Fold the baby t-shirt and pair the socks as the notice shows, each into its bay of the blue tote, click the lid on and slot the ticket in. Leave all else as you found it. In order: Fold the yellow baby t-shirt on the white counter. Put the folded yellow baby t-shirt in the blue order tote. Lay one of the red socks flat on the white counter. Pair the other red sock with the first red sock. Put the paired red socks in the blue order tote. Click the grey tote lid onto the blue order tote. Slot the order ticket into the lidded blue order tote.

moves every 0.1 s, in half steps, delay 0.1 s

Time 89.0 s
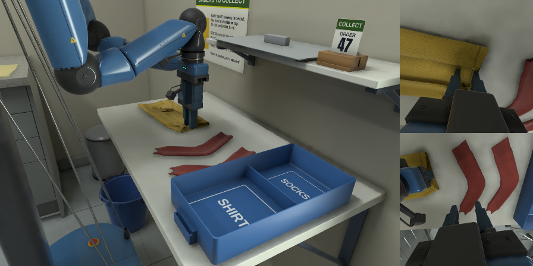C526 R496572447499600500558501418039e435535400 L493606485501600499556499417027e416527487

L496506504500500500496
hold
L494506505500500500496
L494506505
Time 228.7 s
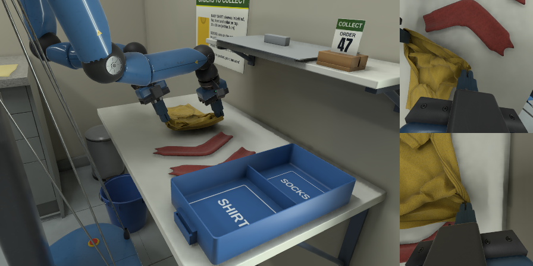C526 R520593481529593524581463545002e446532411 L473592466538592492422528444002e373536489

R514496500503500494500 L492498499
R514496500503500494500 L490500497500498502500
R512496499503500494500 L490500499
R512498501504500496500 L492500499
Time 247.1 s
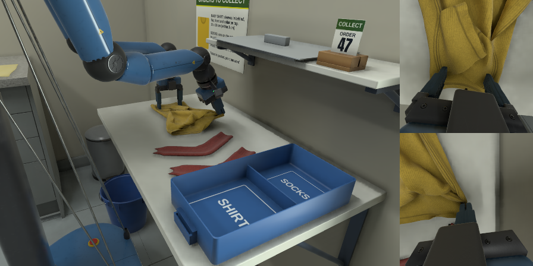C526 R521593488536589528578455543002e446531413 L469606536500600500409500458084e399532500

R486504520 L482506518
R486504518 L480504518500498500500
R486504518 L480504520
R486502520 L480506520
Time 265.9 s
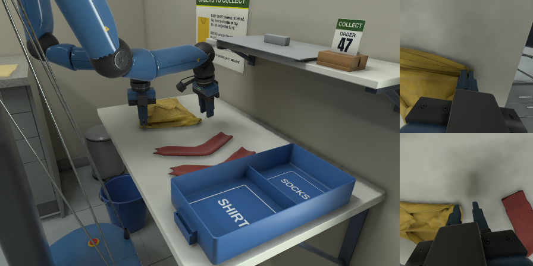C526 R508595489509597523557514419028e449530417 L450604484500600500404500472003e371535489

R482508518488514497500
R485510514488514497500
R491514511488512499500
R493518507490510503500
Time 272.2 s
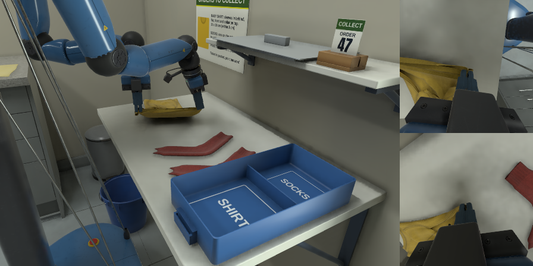C526 R502591494521597514523509403003e445530420 L447590483500600500402500479003e367535489

R494514487506474497500 L489516493
R492516483506470497500 L489518493
R492514485506468495500 L489516493500502500500
R492516485506468495500 L489516495
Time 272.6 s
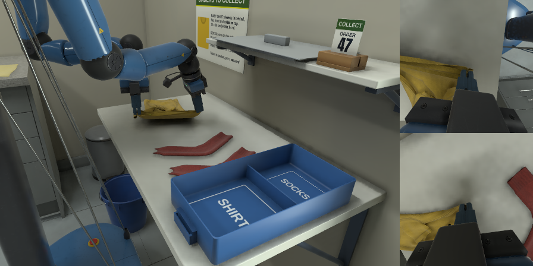C526 R501593492520596520538511408003e443531415 L445593482500600500402500480003e366535489

R494516485504470498500 L491518495500502500500
R494514487504470498500 L493516495
R495512489506468497500 L494514497500502500500
R495510489506468497500 L494512497
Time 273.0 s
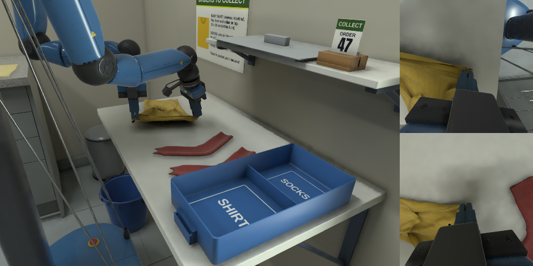C526 R499597488517595527559513420003e440533410 L443597481500600500402500481003e364535490

R495510489506468497500 L494512497500502500500
R497510490506468497500 L496510496
R497510492506470497500 L496510496500502500500
R497510492504470498500 L498508498500504502500
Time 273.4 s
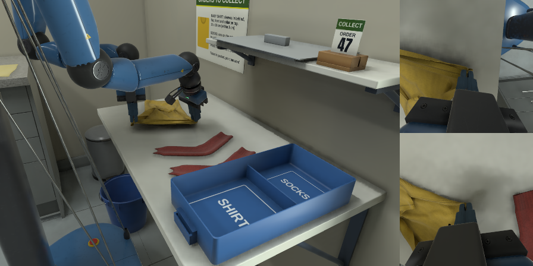C526 R498599486511593535577514438003e439534407 L442599480500600500402500482003e363535490

R497508492504468496500 L498508498
R499506494506468495500 L498506498500502500500
R499504494506470497500 L498506498
R502502496506472495500 L500504498
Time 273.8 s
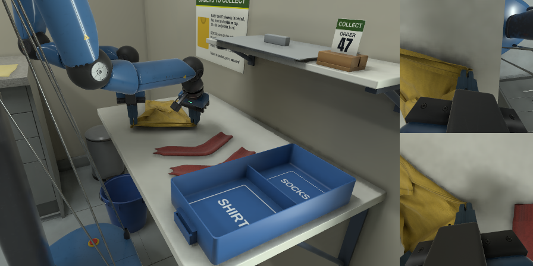C526 R498601485504592540590514458003e439534406 L442601480500600500401500484003e363535490

R502502498505472493500 L502504498
R502504498505472493500 L504504500
R502504498505472493500 L506504499
R502502498505474493500 L506502499
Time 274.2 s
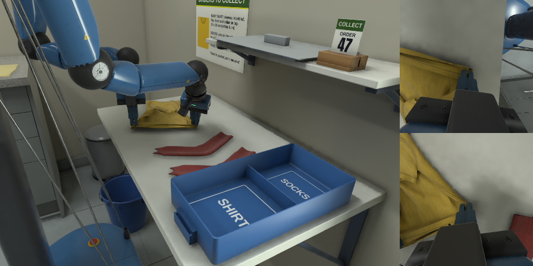C526 R498602484498590544597512479003e441534405 L443602480500600500401500485003e364535490

R502500498505474493500 L506500497
R502500498507474493500 L508498497
R502500498507472493500 L510494497
R500500498505472493500 L512492497
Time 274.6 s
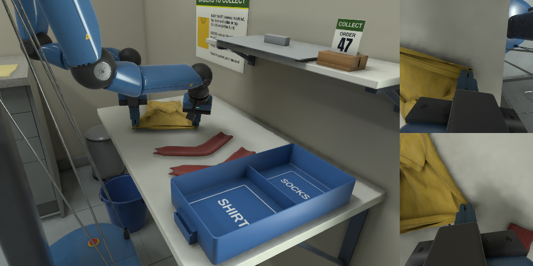C526 R498602483494588547600508499003e442533406 L444602479500600500401500484003e365535490

R500500500506476495500 L516490496
R500502500504486498500 L518488498
L518486498
L518488496
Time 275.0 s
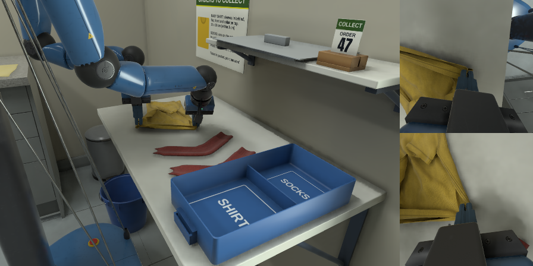C526 R498602483488586549599504516003e444533406 L447600479500600500401500485003e369535489

L518488496
L518492498
R500498500500498500500 L516494498
L516498498
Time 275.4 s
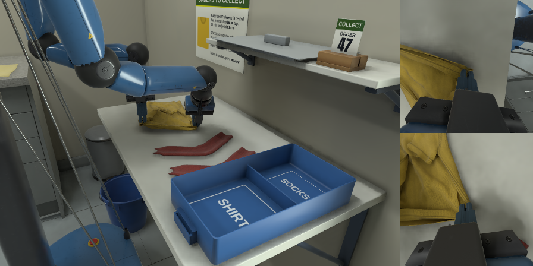C526 R498602483489586549599504516003e444533406 L451598478500600500401500485003e372535489

R500500500 L516500498
L514500498
L514502498
L514504500
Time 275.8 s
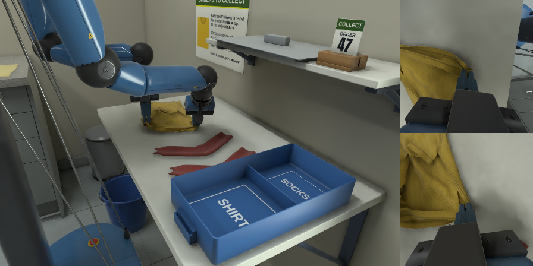C526 R498602483488586549598504517003e444533406 L455598478500600500401500485003e376536488

L514504500
L512506499
L512506499
L512508501
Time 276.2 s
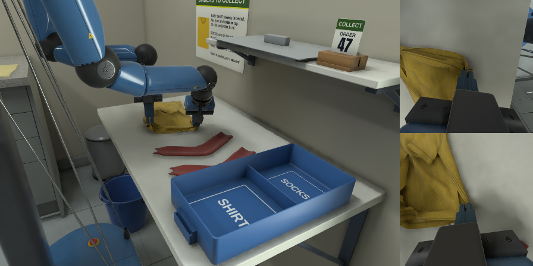C526 R498602483488586549598504517003e444533406 L458599477500600500401500485003e379536488

L512510501
L512510501
L510510501
L506506501
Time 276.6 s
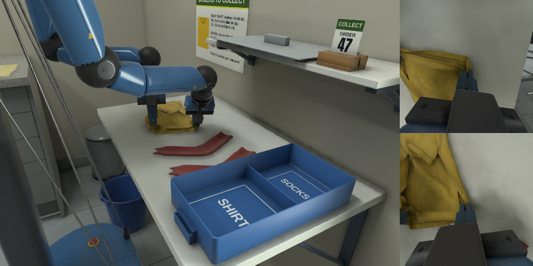C526 R498602483488586549598504517003e444533406 L460601478500600500401500485003e382535488

L502502500
hold
hold
R502500502 L491494495
R506500503 L483486492
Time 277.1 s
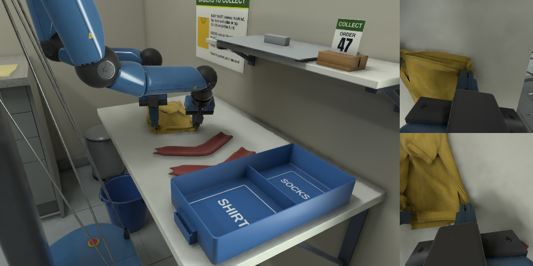C526 R498602483488586549598504517003e444533406 L461602478500600500401500485003e382535488

R506500503 L481484490
R506500501 L485486492
R506500501 L485488494
R506500503 L487490493
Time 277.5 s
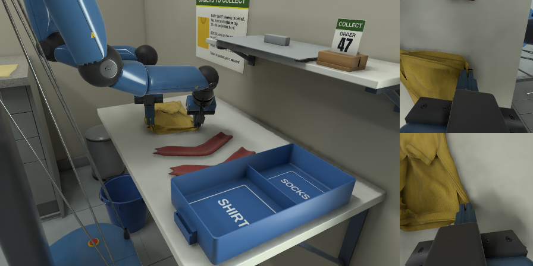C526 R499603484488586549598504517003e445533407 L458599476500600500401500485003e379536488

R504500504 L491490493
R504500502 L491490495
R504498502 L493492495
R504498504 L494494497
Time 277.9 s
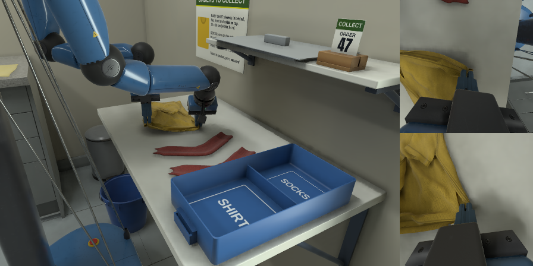C526 R501603485488586549598504517003e446532408 L455597474500600500401500485003e377536488

R504500502 L496494496
R504500502
L500496498
hold
